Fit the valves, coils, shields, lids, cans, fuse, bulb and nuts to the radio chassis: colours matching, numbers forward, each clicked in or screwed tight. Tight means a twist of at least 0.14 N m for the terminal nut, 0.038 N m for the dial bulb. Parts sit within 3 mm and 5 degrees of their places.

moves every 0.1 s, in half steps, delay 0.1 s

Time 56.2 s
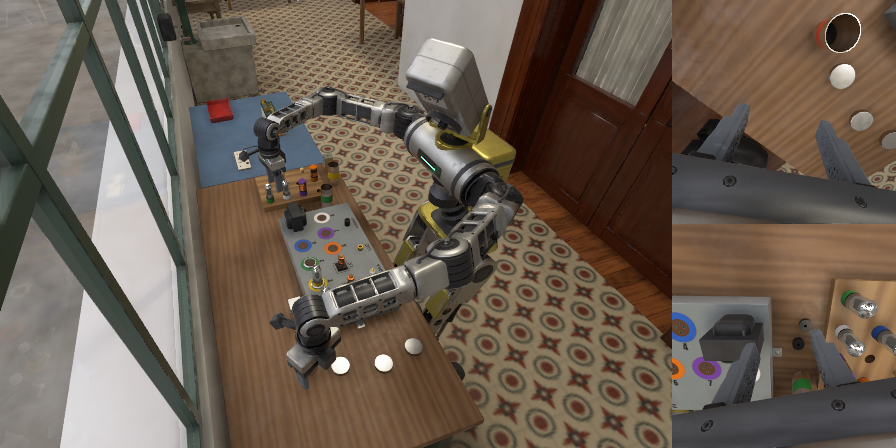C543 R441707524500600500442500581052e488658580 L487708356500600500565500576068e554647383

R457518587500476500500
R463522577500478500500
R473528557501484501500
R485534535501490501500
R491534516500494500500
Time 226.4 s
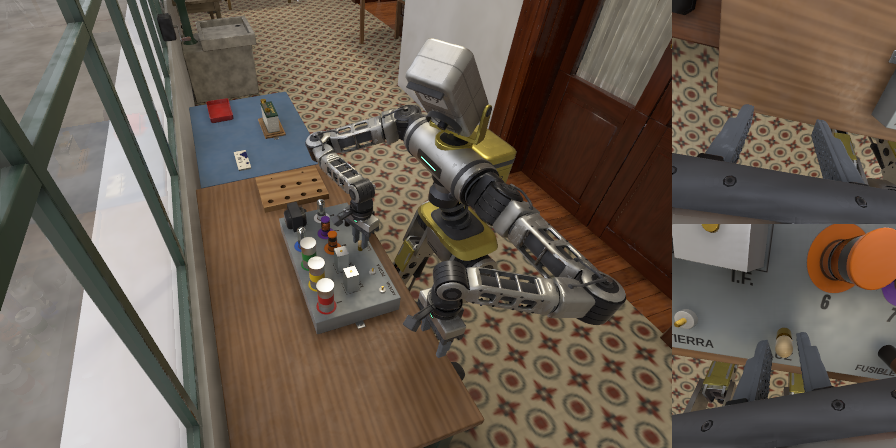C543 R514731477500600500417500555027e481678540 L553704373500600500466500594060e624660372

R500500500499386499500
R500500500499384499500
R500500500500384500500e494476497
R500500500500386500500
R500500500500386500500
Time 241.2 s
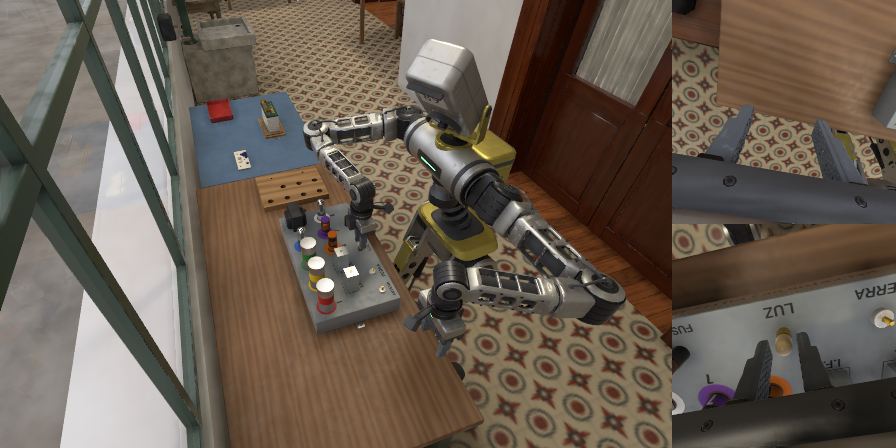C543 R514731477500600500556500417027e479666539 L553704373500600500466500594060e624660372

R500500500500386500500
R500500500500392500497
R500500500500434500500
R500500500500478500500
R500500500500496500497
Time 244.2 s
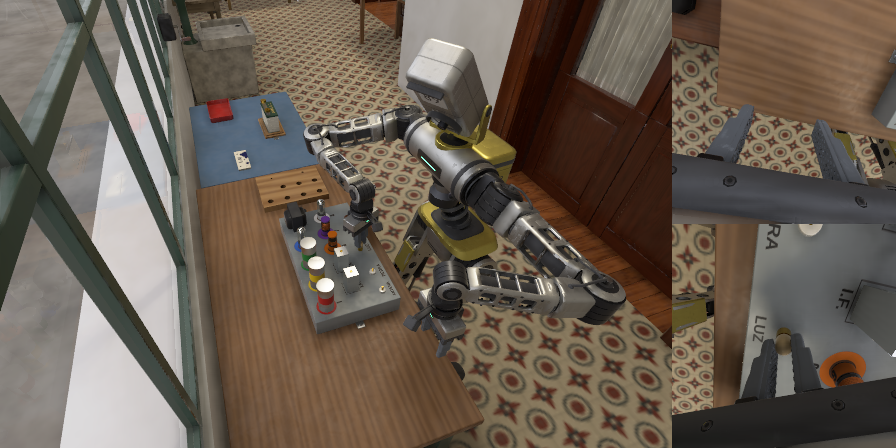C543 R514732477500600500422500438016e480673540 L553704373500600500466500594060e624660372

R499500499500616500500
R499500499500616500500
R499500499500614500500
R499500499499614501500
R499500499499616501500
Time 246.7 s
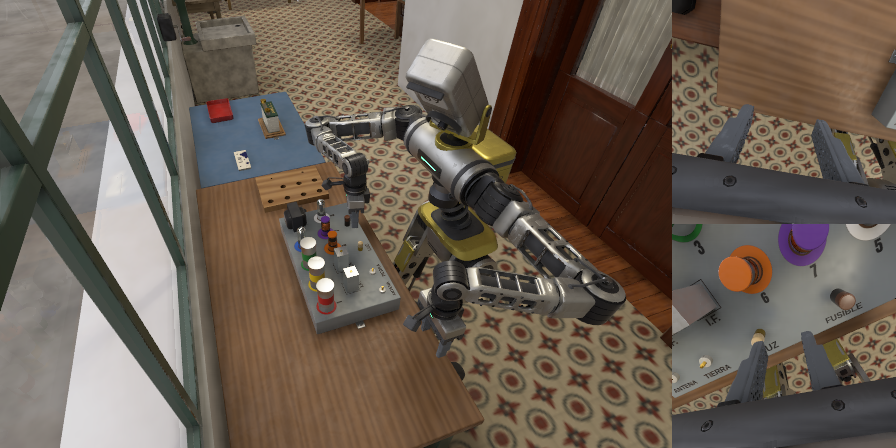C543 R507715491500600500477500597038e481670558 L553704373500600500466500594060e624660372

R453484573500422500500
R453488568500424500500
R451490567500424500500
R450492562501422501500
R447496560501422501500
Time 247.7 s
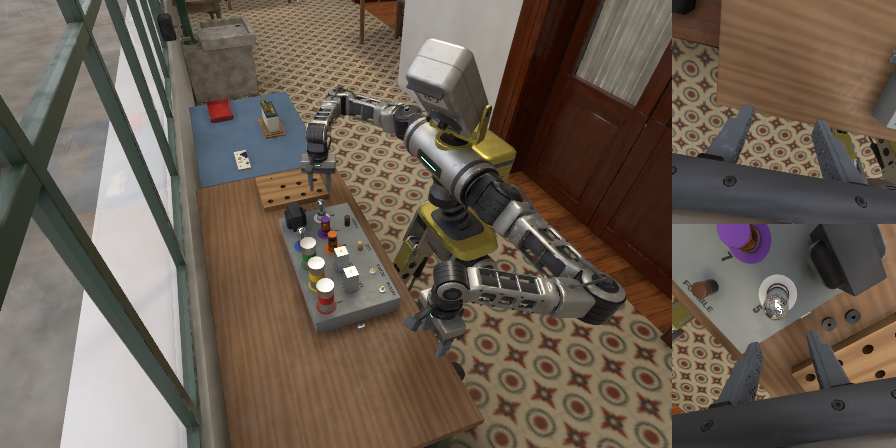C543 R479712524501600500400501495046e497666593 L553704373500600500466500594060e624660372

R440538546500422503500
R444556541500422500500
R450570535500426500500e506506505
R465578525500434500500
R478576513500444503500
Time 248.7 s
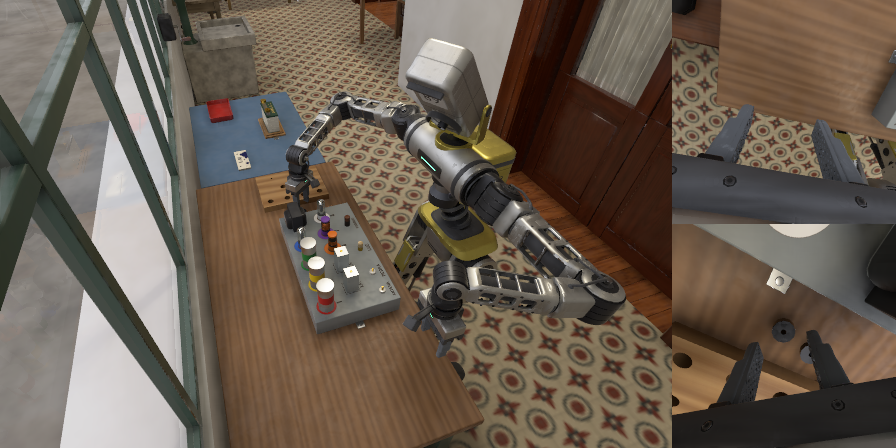C543 R461742537500600500450500413046e501671596 L553704373500600500466500594060e624660372

R500504500
hold
hold
R501512499500486500500
R501526499500472500500
R500536500500468500500
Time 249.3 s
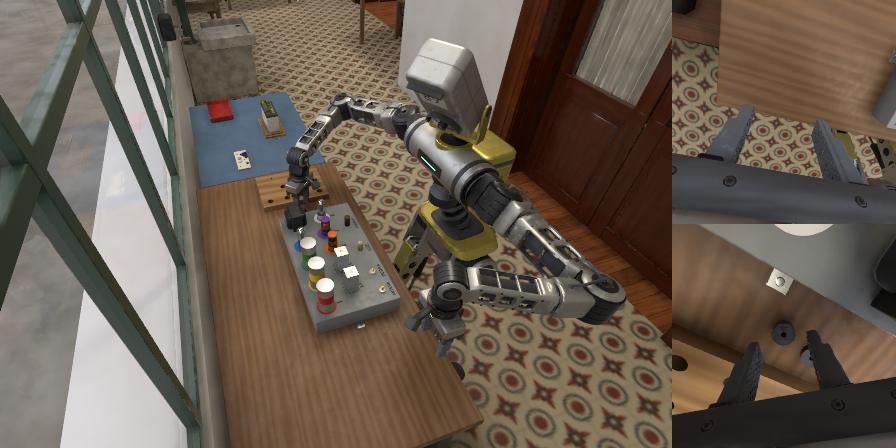C543 R462745537500600500457500410046e500672595 L553704373500600500466500594060e624660372

R500538500500472500500
R500526500500482500500
R500512500
hold
R500502500
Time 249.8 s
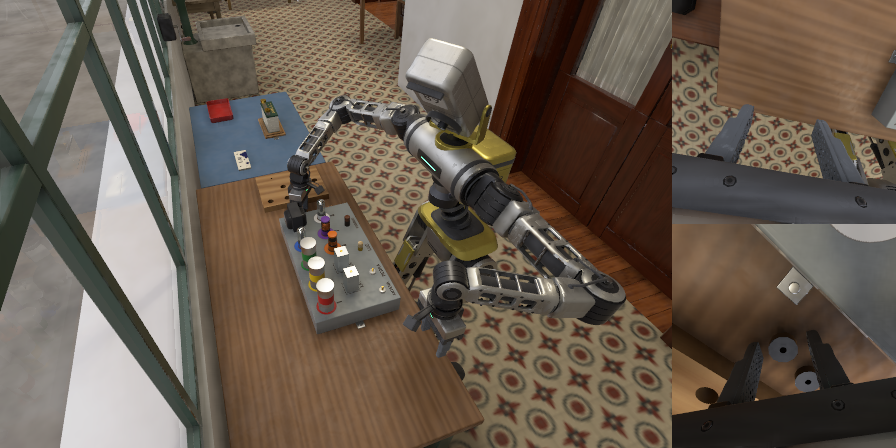C543 R462752537500600500473500404046e500674594 L553704373500600500466500594060e624660372

R500500500500500500494
hold
hold
R500500500500502500494
hold
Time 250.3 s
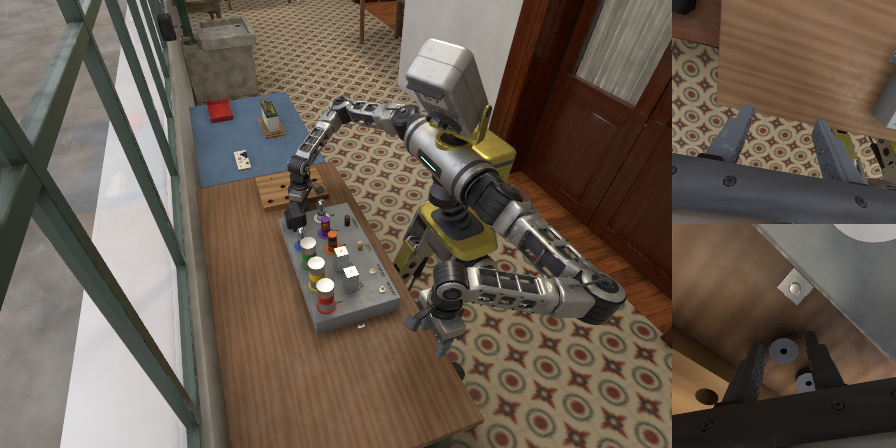C543 R462752537500600500473500404034e500674594 L553704373500600500466500594060e624660372

R500500500500500500494
hold
R500500500500500500494
hold
R500500500500500500494
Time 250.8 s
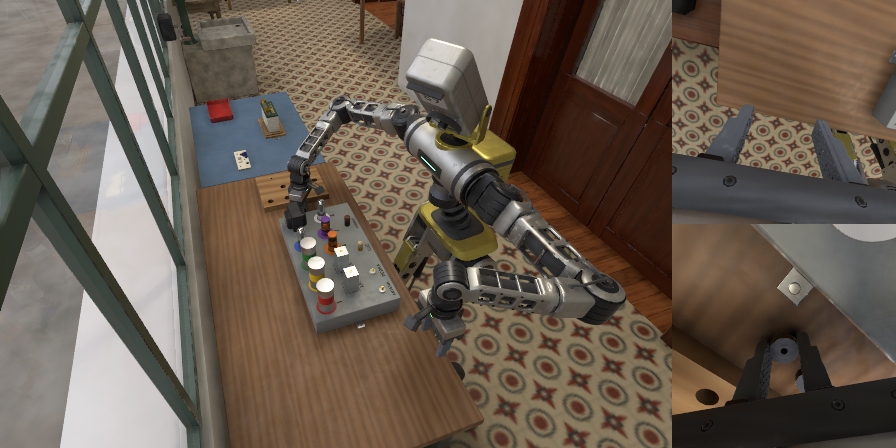C543 R462752537500600500472500404027e500674594 L553704373500600500466500594060e624660372

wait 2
R501482499500496500500
R501460499500492500500
R504434496500486500500
R506414490500478500500
R512404481500472500500
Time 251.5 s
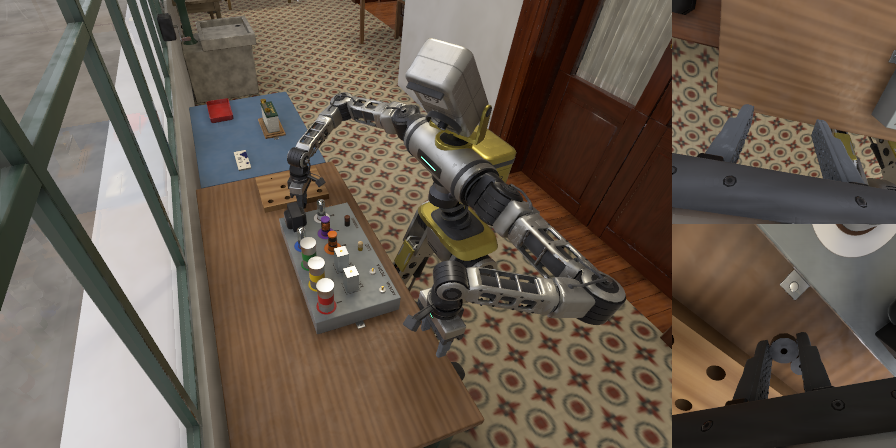C543 R462741536500600500481500402027e500672595 L553704373500600500466500594060e624660372

R518404471500468500500
R527412460501464499500
R534422450501464499500e474482475
R536436441500464500500e470482468
R540448437500464500500
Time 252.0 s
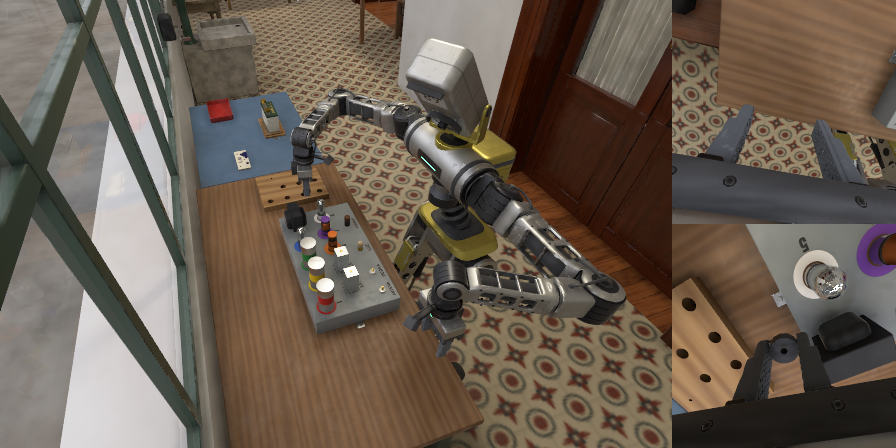C543 R469716526499600500513500401027e497666593 L553704373500600500466500594060e624660372

R544462432499464499500
R546472431499464499500
R546482431500464500500
R544488429500464500500
R544494429500464500500
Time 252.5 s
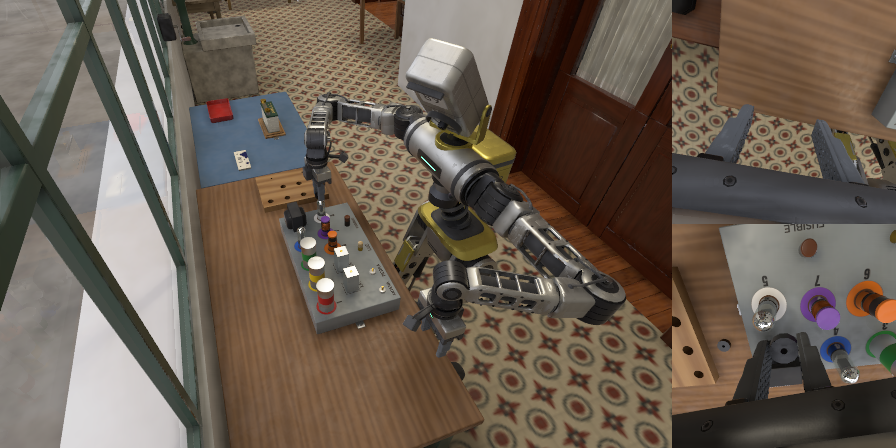C543 R483707505499600500550500413027e486665576 L553704373500600500466500594060e624660372

R546498431500464500500
R546502431499462499500
R546504431499464499500e480500423
R546508431500464500500e483498423
R545510428500464500500
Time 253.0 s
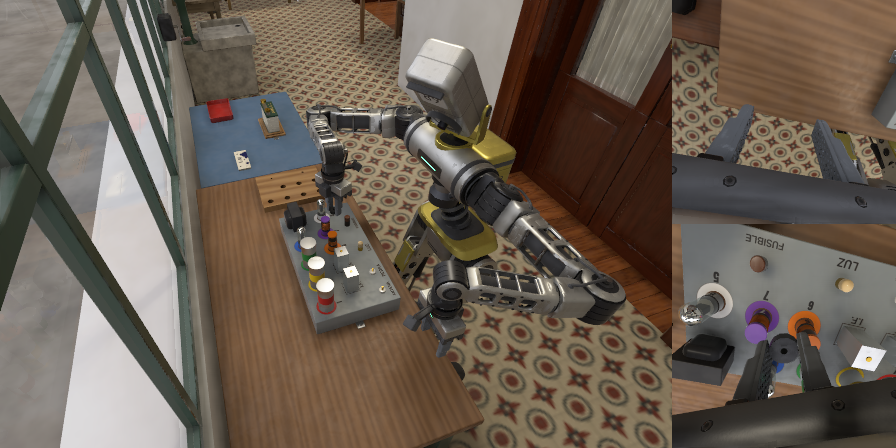C543 R495708487500600500574500433027e480665559 L553704373500600500466500594060e624660372

R545510428499464499500
R547510429499464499500
R548512428500464500500
R549512424500464500500
R552512421500464500500
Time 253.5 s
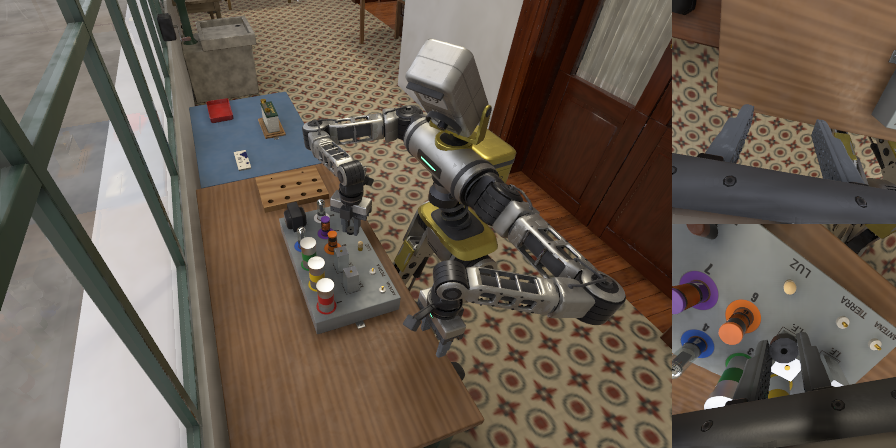C543 R509711465500600501594500466027e480666530 L553704373500600500466500594060e624660372

R553512419497464500500
R555514415497464500500
R555516415500466500500
R552520421500470500500
R544522432497476500500
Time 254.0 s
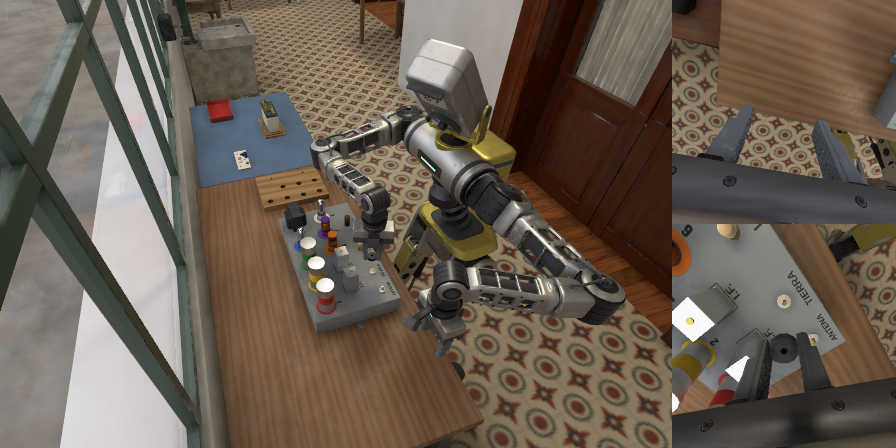C543 R524716442500600501600500499027e490667505 L553704373500600500466500594060e624660372

R533526451497484500500
R519528469500488500500
R509528484
R504522496
R500514500
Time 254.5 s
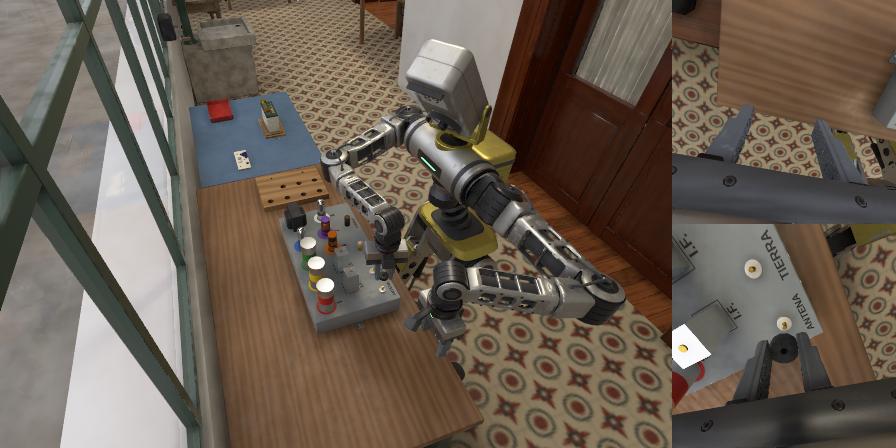C543 R530722434500600501600500509027e495669498 L553704373500600500466500594060e624660372

hold
hold
hold
R501512501499490499500
R500528503499482499500
R499534501500486500500
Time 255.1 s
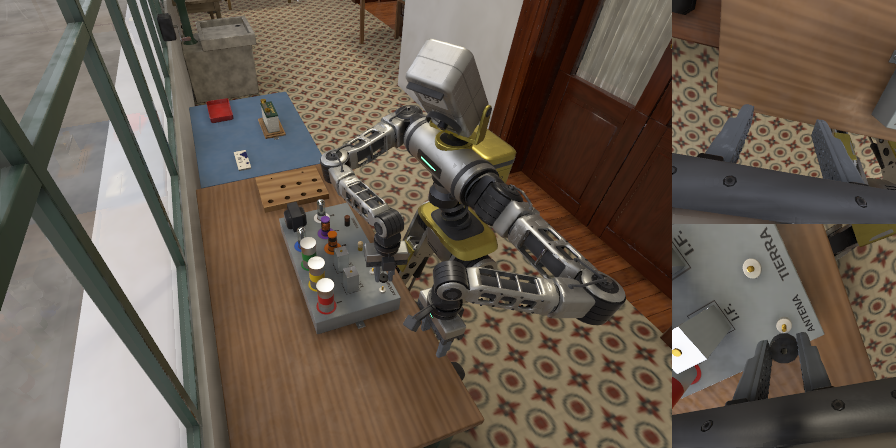C543 R530725434500600500599500514027e495671498 L553704373500600500466500594060e624660372

R500532500
R501524499
R500516500
hold
R500502500
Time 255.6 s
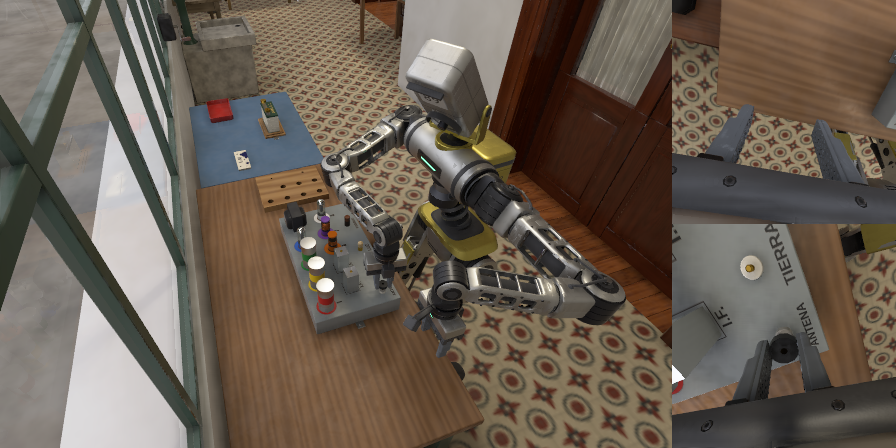C543 R530732435500600500598500518027e496674498 L553704373500600500466500594060e624660372

hold
hold
R500506500
R500512500500508500500
R500510500500548500500
R500502500500590500500
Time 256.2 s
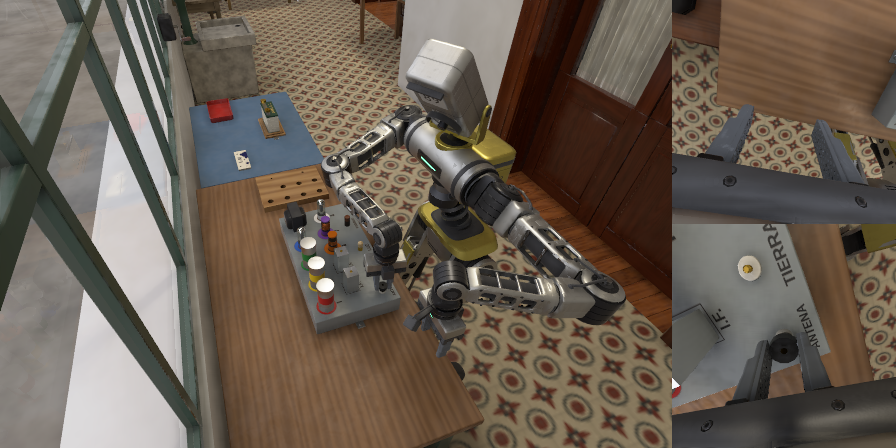C543 R530734434500600500599500510026e496675498 L553704373500600500466500594060e624660372

R499502501500608500500e503520503
R499502501500610500500
R499502501500610500500
R499502501500610500500
R499502501501612499500e507522501
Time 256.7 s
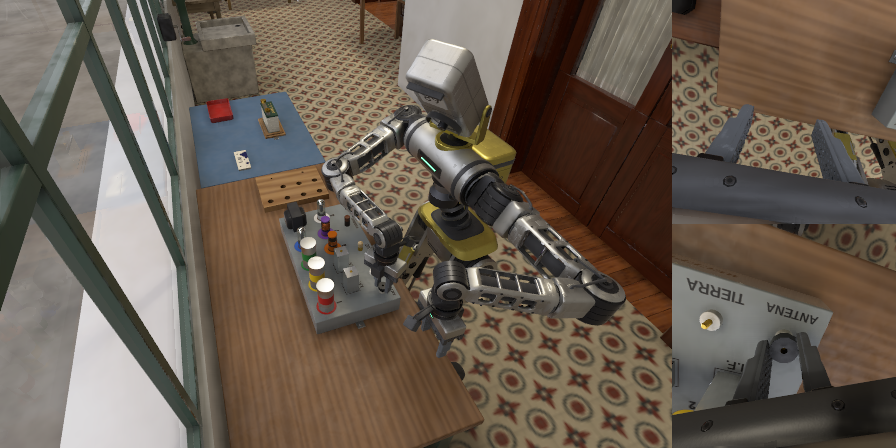C543 R530734434500600499569500428026e497679499 L553704373500600500466500594060e624660372

R499502501501612499500
R499502501500610500500
R499502501501610501500
R499502501503612500500e510526501
R499502501501612499500
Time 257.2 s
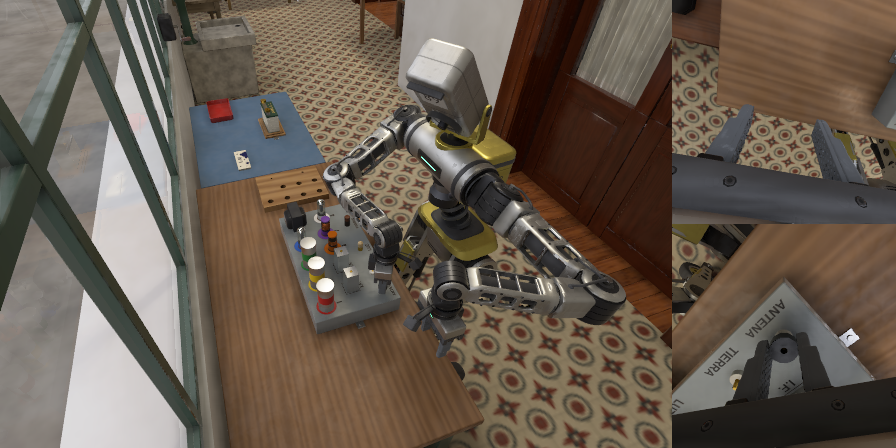C543 R530734434500600499471499404026e498684499 L553704373500600500466500594060e624660372

R499502501500610500500
R499502501500610500500e503504500
R499502501501610499500
R499502501501612499500e499496499
R499502501500612500500
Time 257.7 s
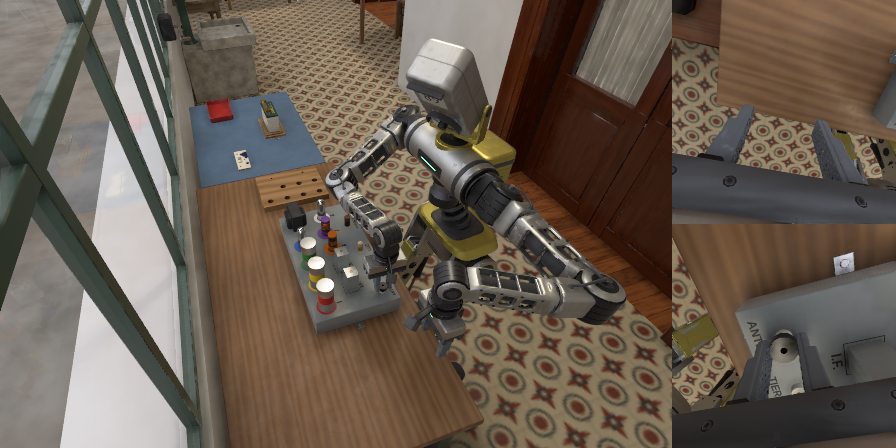C543 R530734434500600500401500489026e500687500 L553704373500600500466500594060e624660372

R499502501500610500500e503506500
R499504501501610499500e500500500
R499504501501612499500
R499504501500612500500e499496499
R499504501501610501500
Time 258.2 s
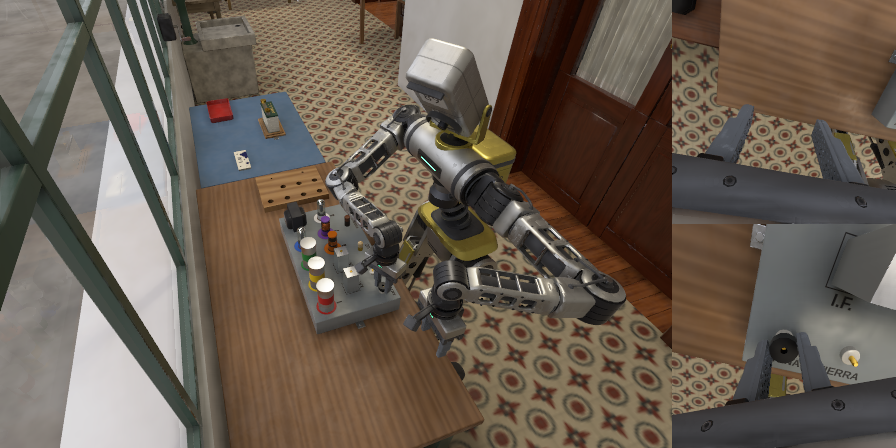C543 R530734434500600499442501581026e500688500 L553704373500600500466500594060e624660372

R499504501501610499500e501502499
R499504501501612499500e500500500
R499504501501610501500
R499504501501602501500
R499504501501564499500
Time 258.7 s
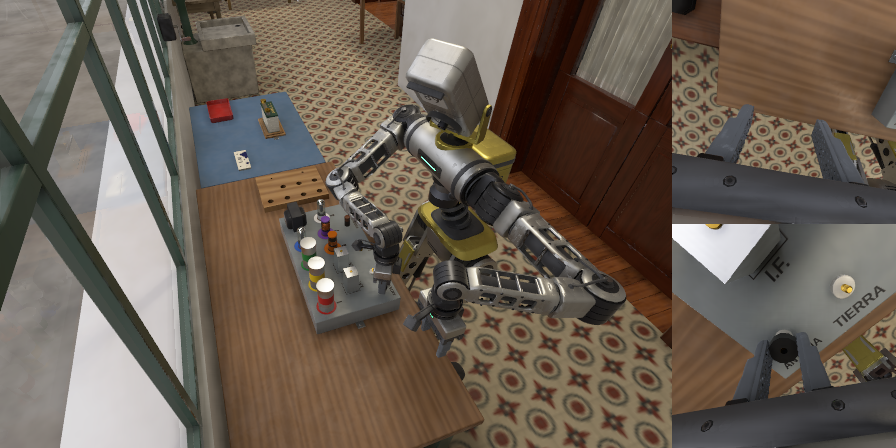C543 R530734434500600500541501591026e501690500 L553704373500600500466500594060e624660372

R499504501501524499500
hold
hold
R499502501500498500511
hold
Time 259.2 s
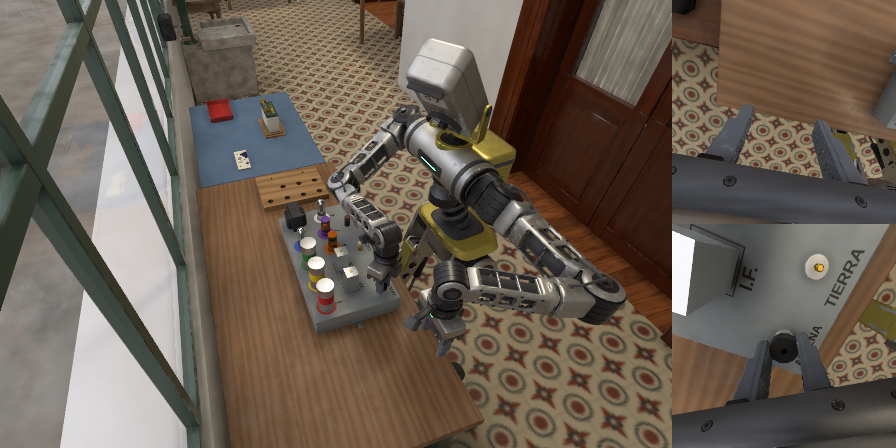C543 R530734434500600500558500582026e501690500 L553704373500600500466500594060e624660372

hold
hold
R501500499500492500500
R501500499500454500500
R500500500500412500500
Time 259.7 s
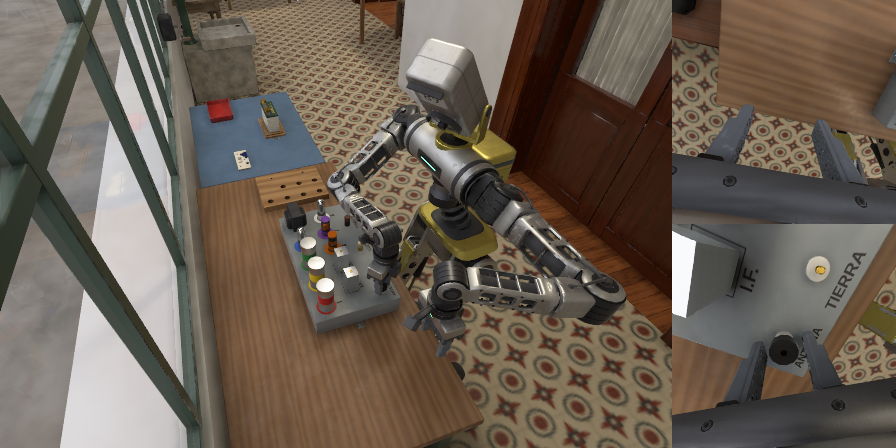C543 R530734435500600500556500583037e501690500 L553704373500600500466500594060e624660372

R500500500500392500500
R500500500500390500500
R500500500500390500500
R500500500500390500500
R500498500500388500500
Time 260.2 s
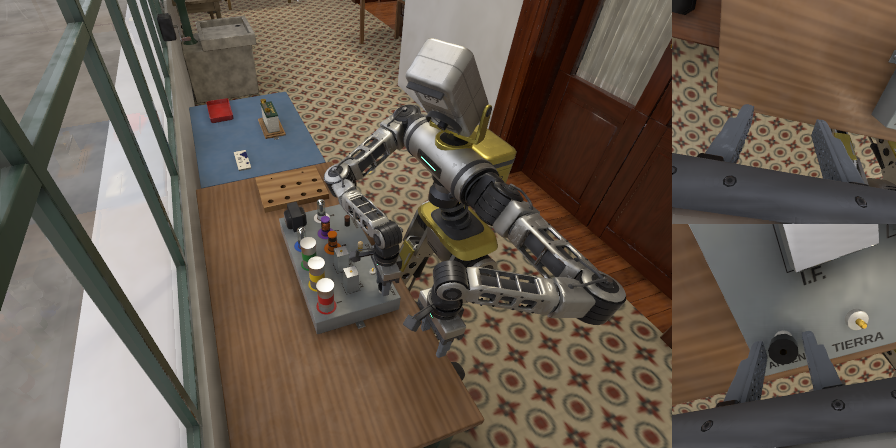C543 R530734435500600500464500593037e498684499 L553704373500600500466500594060e624660372

R500498500499388499500
R500500500500390500500
R500500500500390500500
R501500499500390500500e499492499
R500500500500390500500
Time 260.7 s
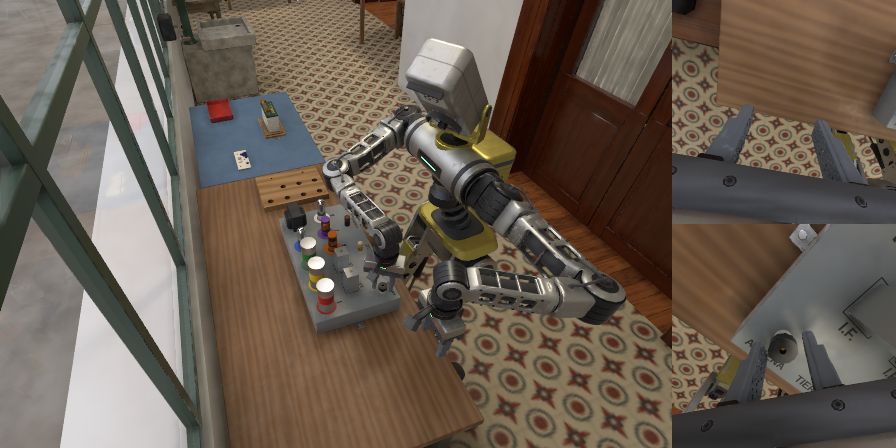C543 R530734435500600500401500514037e497678499 L553704373500600500466500594060e624660372

R500500500500390500500
R500500500499390499500
R500500500499388499500
R499500501500388500500
R500498500500390500500
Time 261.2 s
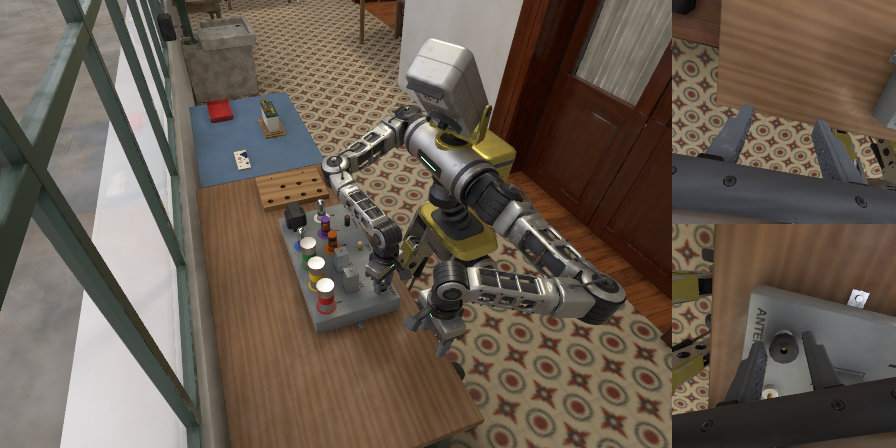C543 R530734435500600500439500421037e496675498 L553704373500600500466500594060e624660372

R501498499500390500500
R500500500500390500500
R500500500500390500500
R500500500500390500500
R500500500500390500500
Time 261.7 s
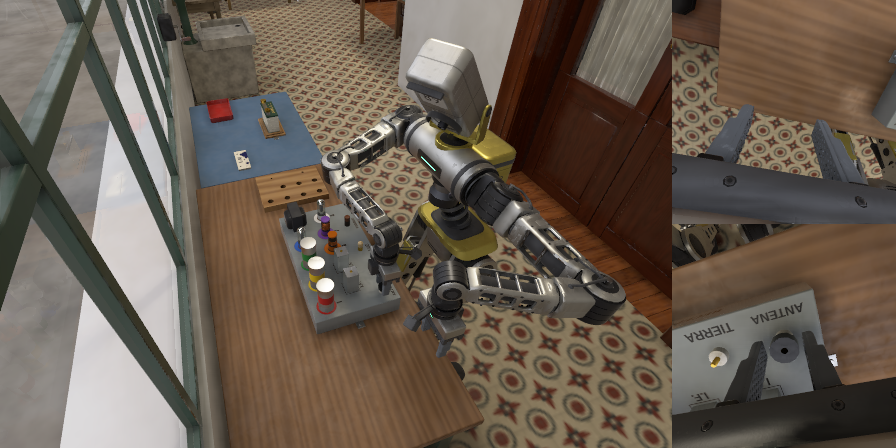C543 R530734435500600500549500413037e496670498 L553704373500600500466500594060e624660372

R500500500500390500500
R500500500500388500500
R500500500500388500500
R500500500500398500494
R500500500500438500500
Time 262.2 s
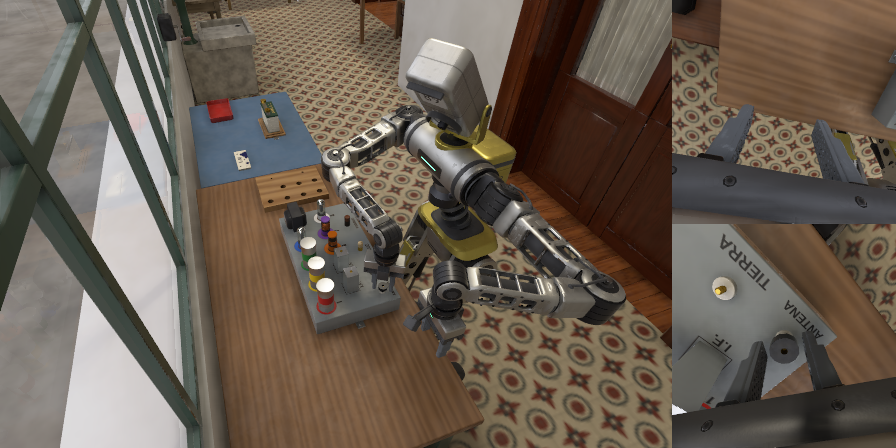C543 R530734435500600500600500499037e496668497 L553704373500600500466500594060e624660372

R500500500500478500494
hold
R500500500500500500494
hold
hold
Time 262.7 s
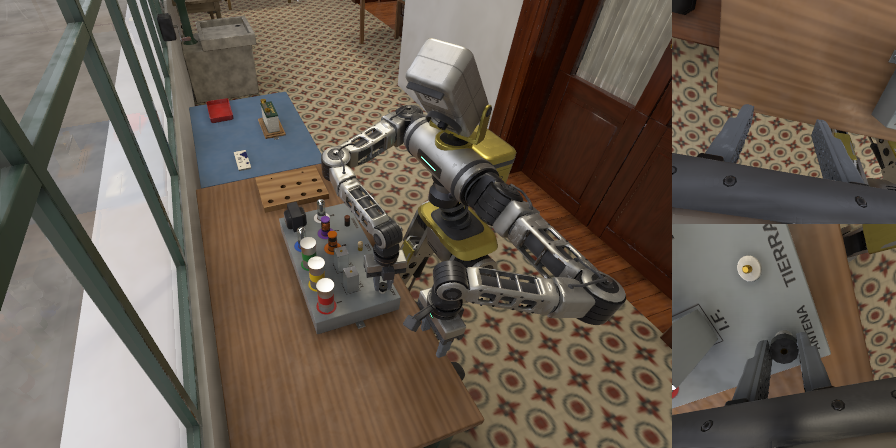C543 R530734435500600500598500518026e496668497 L553704373500600500466500594060e624660372

hold
R500500500500548500500e499512504
R500500500500594500500
R500500500500610500504
R500500500500610500500
R500500500500610500500
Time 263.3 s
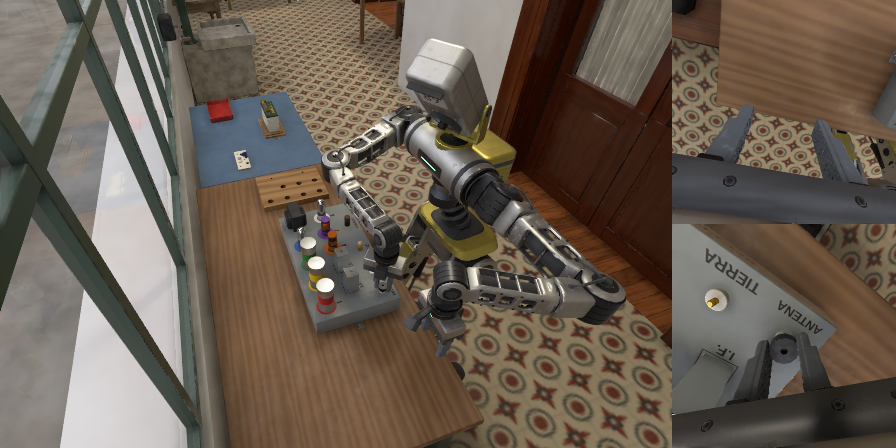C543 R530734435500600500583500444026e496670498 L553704373500600500466500594060e624660372

R500500500500610500500
R499500501500612500500
R499500501500612500500
R499500501500610500500
R499500501500610500500
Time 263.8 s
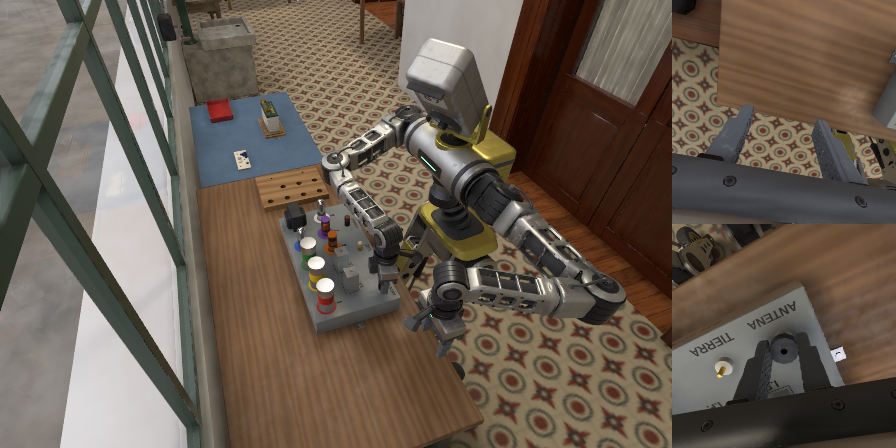C543 R530734434500600500492500400026e496672498 L553704373500600500466500594060e624660372

R499500501500610500500
R499500501500612500500e502520504
R499500501501612499500
R499500501501610499500
R499500501501610501500
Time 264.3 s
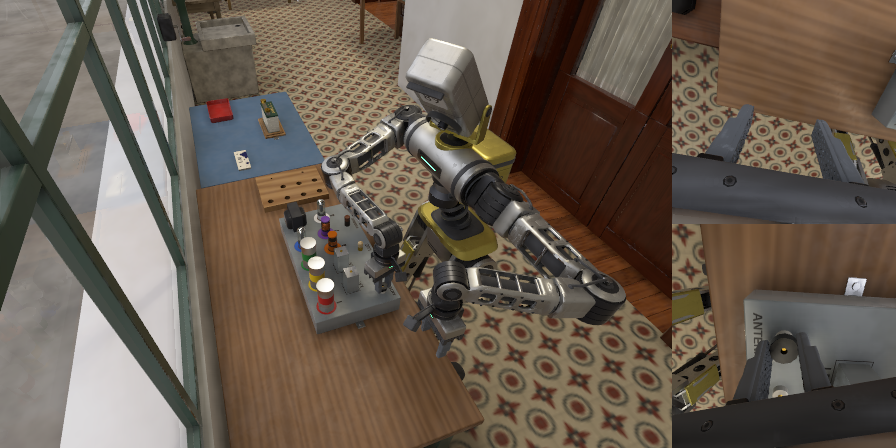C543 R530734434500600499409500458026e496677499 L553704373500600500466500594060e624660372

R499500501500612500500
R499500501500612500500
R499500501501610499500
R499500501501610499500
R499500501500610500500
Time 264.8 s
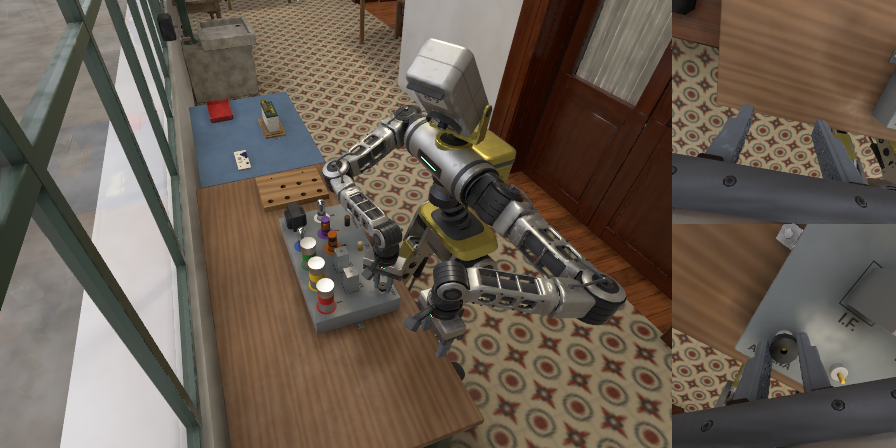C543 R530734434500600500413500550026e497680499 L553704373500600500466500594060e624660372

R499500501501610501500e509526502
R499500501503612500500
R500500500500612500500
R500502500500610500500
R500502500500610500500
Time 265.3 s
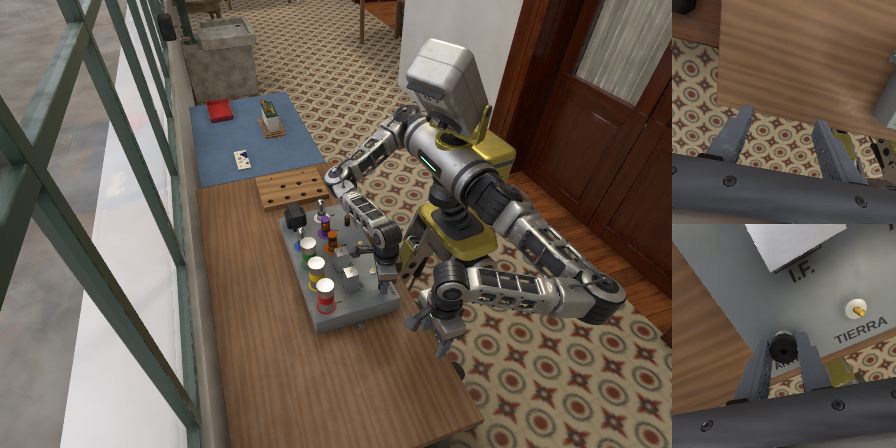C543 R530734434500600500511500599026e499687500 L553704373500600500466500594060e624660372

R500502500500602500500
R500502500501564499500
hold
R500500500500504500500
hold
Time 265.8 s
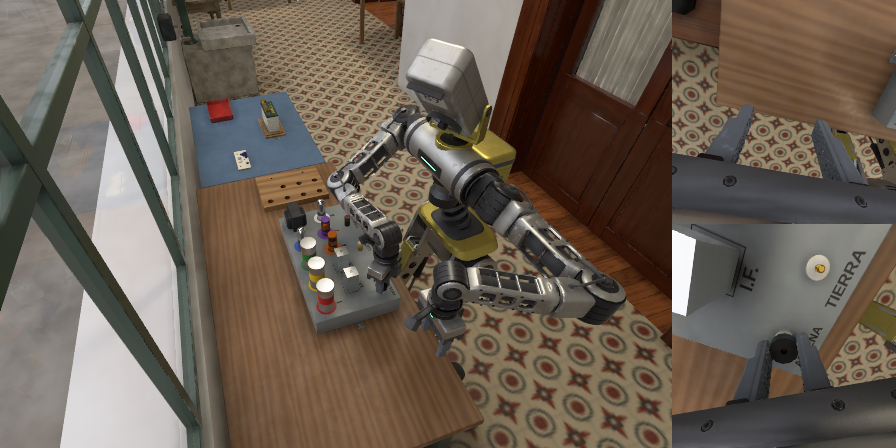C543 R530734435500600500558500582026e501690500 L553704373500600500466500594060e624660372

hold
R500500500500500500511
hold
hold
hold
R500500500500492500500
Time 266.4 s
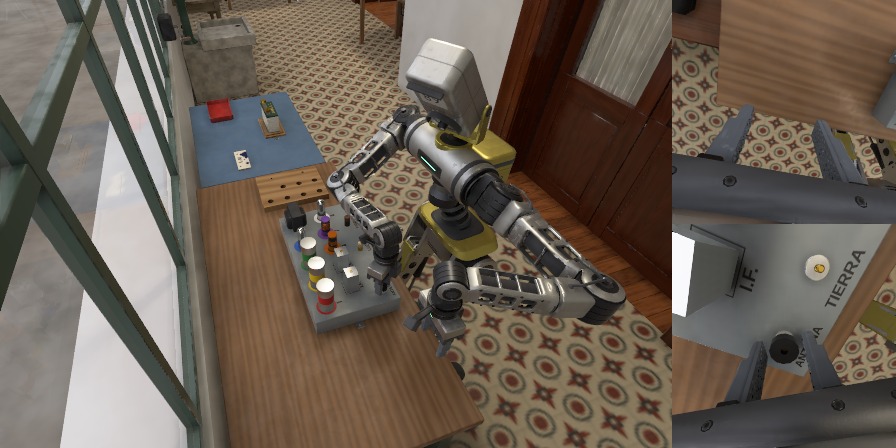C543 R530734435500600500558500582037e501690500 L553704373500600500466500594060e624660372

R500500500500452500500
R500500500500410500500
R500500500500394500500
R500500500500390500500
R500500500500390500500
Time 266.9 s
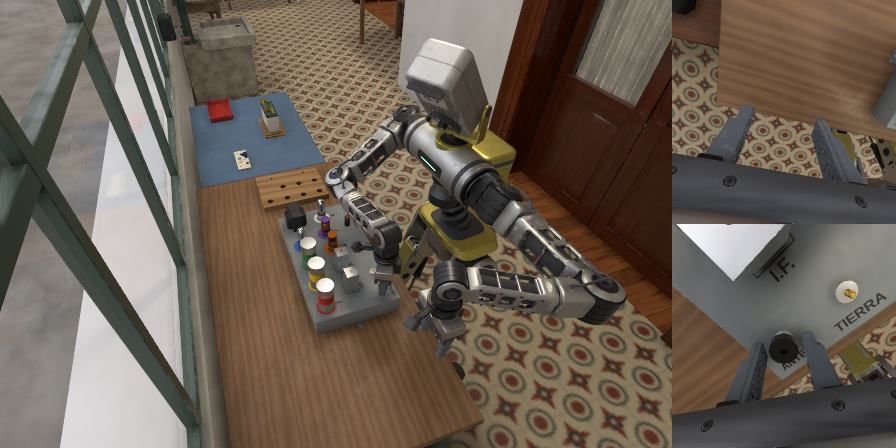C543 R530734435500600500505500600037e499686499 L553704373500600500466500594060e624660372

R500500500500390500500
R500500500500388500500
R500500500500388500500
R500500500499390499500
R500500500500390500500e497490500
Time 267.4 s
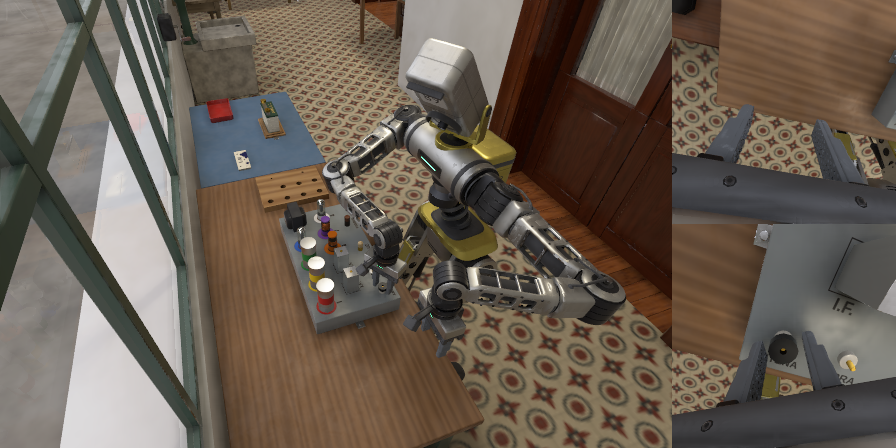C543 R530734435500600500415500553037e497680499 L553704373500600500466500594060e624660372

R500500500500390500500
R500500500500390500500
R500500500500390500500
R500500500500390500500
R500500500500390500500
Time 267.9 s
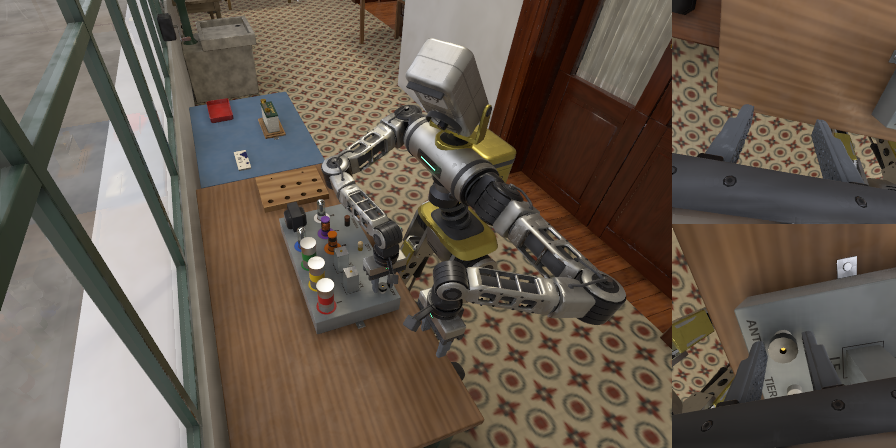C543 R530734435500600500417500444037e496675498 L553704373500600500466500594060e624660372

R500500500500388500500
R500498500500388500500
R500500500500390500500
R500500500500390500500
R500500500501390499500e499498501
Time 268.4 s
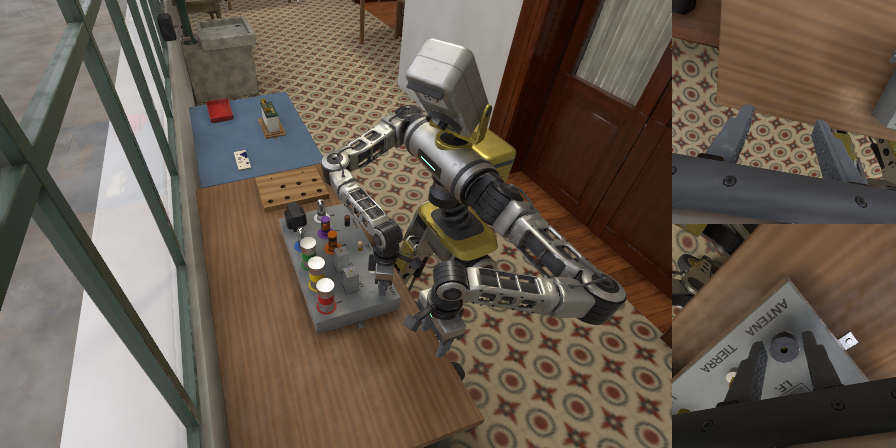C543 R530734435500600500498500400037e496672498 L553704373500600500466500594060e624660372

R500500500500390500500
R500500500500390500500
R500500500500390500500
R500500500500390500500
R500500500500388500500
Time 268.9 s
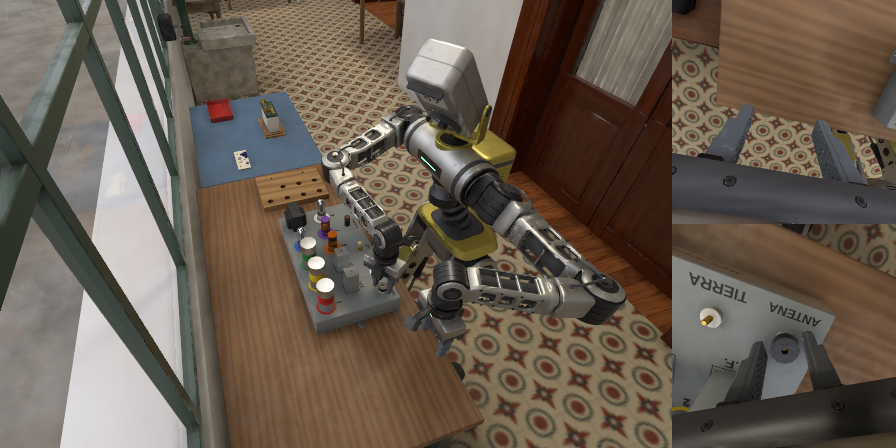C543 R530734435500600500591500458037e495669497 L553704373500600500466500594060e624660372

R500500500500396500494
R500500500500436500500
R500500500500478500494
hold
R500500500500502500494
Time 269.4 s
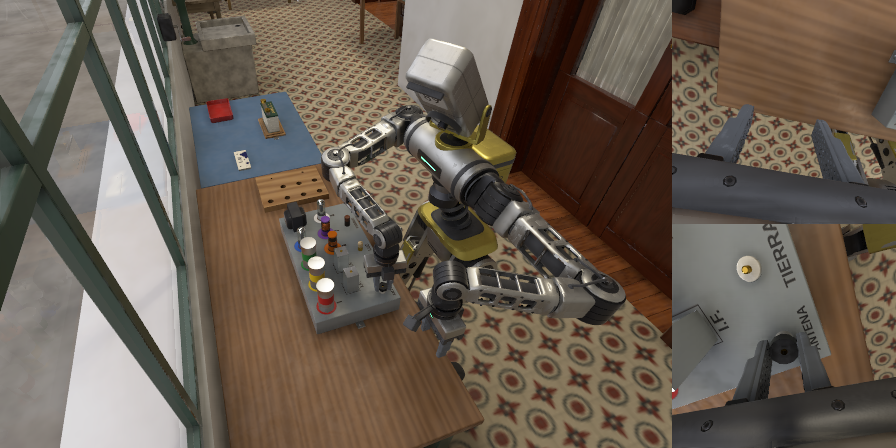C543 R530734435500600500598500518026e495668497 L553704373500600500466500594060e624660372

hold
R500500500500500500500
hold
hold
R500500500500548500500
R500500500500594500500
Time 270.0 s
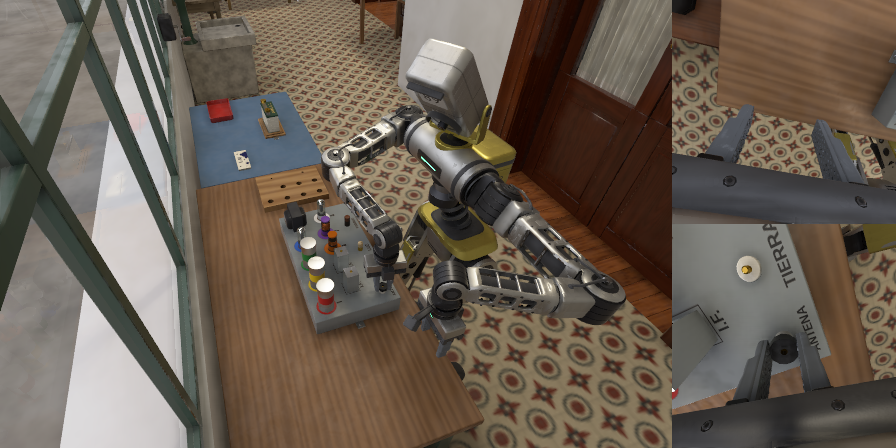C543 R530734435500600500599500512026e495668497 L553704373500600500466500594060e624660372

R500500500500608500500
R500500500500610500500
R500500500500612500500e500514503
R499500499500610500500
R497500500500610500500
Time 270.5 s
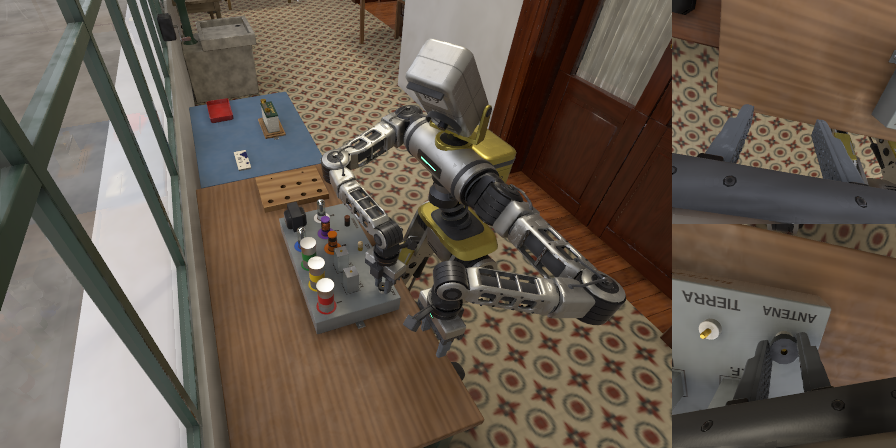C543 R530734435500600500553500415026e496671498 L553704373500600500466500594060e624660372

R497500500500612500500
R499500501500612500500
R499500501500610500500
R499500501501610499500
R499500501501612499500
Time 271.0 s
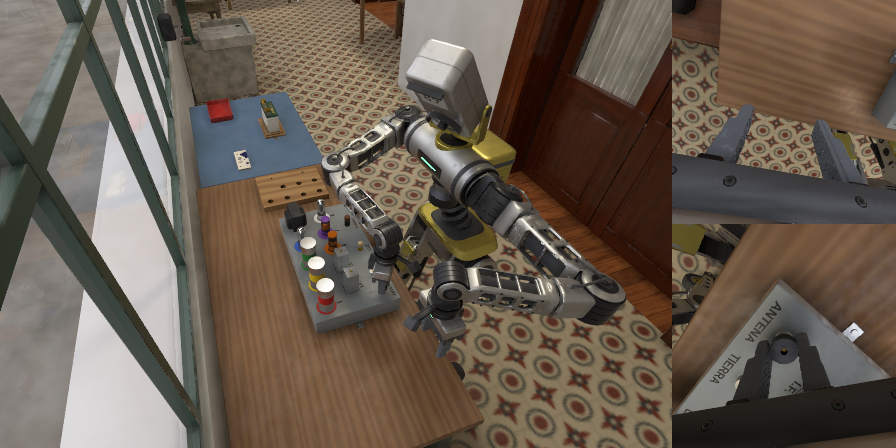C543 R530734434500600499461499408026e496673498 L553704373500600500466500594060e624660372

R499500501501612501500e503518503
R499500501501610501500
R499500501500610500500
R499500501500610500500
R499500501501610501500
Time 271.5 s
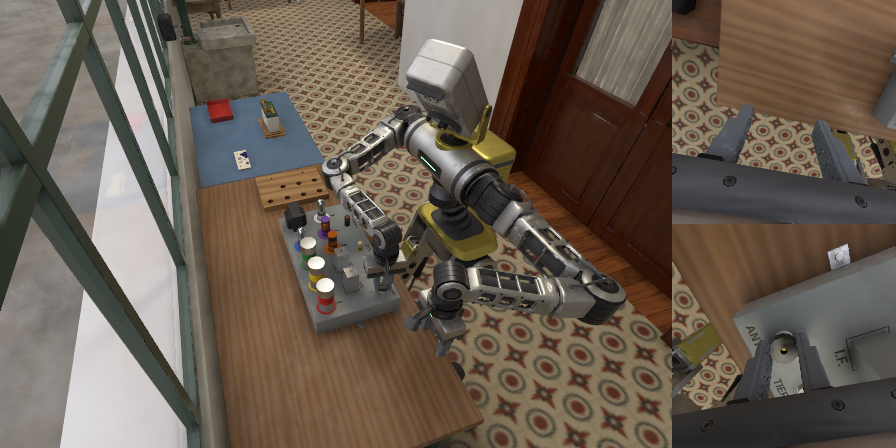C543 R530734434500600499400500499026e496678499 L553704373500600500466500594060e624660372

R499500501500612500500
R499500501500612500500
R499500501503610500500
R499500501501610499500e507522501
R499500501500610500500
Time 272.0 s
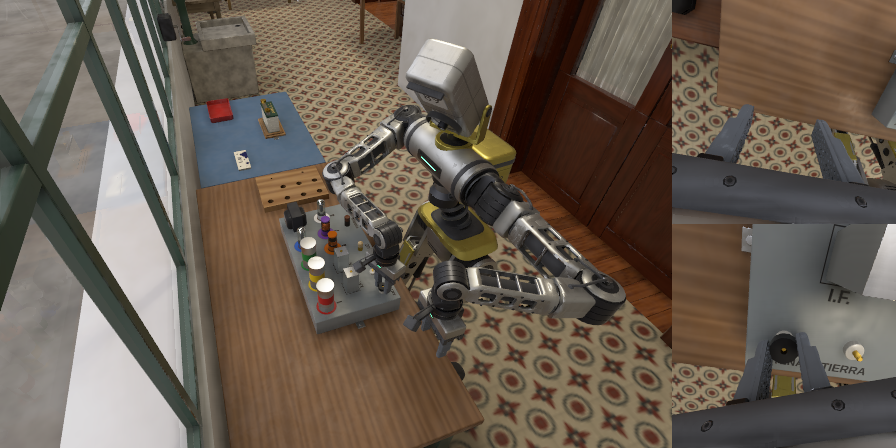C543 R530734434500600499450501587026e498683499 L553704373500600500466500594060e624660372

R499500501501610501500
R499500501501612499500
R499500501500612500500
R499500501503602500500
R499500501503564500500
